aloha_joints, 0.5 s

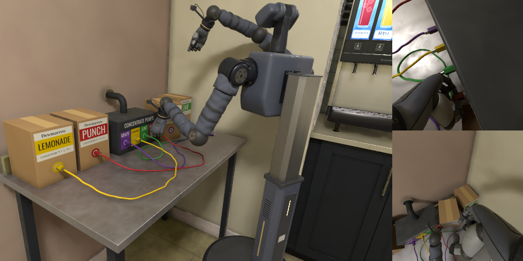R joints 126 -9 -83 70 97 -85 118, 454 228 543, -8 54 -84, 89 -34 -30, 16, tips 16 25 106, 17 68 108, 6 43 74, -10 40 66, -22 39 60. L joints 12 16 8 99 7 -99 122, 522 374 53, 55 -33 -77, 39 -71 59, 4, tips 17 -33 106, 19 -60 107, 6 -45 63, -10 -43 56, -22 -42 51. Torso joints 869. Base. Camera -729 903 523, 80 -52 -30, -52 -85 8
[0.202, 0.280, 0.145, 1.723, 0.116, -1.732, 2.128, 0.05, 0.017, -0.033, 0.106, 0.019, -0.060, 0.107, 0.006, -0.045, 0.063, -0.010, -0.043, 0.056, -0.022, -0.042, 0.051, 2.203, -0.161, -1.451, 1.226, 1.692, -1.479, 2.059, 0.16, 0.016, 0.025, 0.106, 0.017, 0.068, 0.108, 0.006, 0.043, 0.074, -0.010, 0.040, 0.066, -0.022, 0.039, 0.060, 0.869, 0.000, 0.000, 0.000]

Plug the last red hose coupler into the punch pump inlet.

[0.269, 0.293, 0.130, 1.638, 0.122, -1.732, 2.145, 0.00, 0.020, -0.054, 0.093, 0.023, -0.039, 0.094, 0.006, -0.046, 0.062, -0.011, -0.043, 0.056, -0.022, -0.042, 0.051, 2.198, -0.170, -1.455, 1.207, 1.691, -1.478, 2.046, 0.16, 0.016, 0.025, 0.106, 0.017, 0.069, 0.107, 0.006, 0.044, 0.074, -0.010, 0.040, 0.066, -0.021, 0.039, 0.059, 0.869, 0.000, 0.000, 0.000]
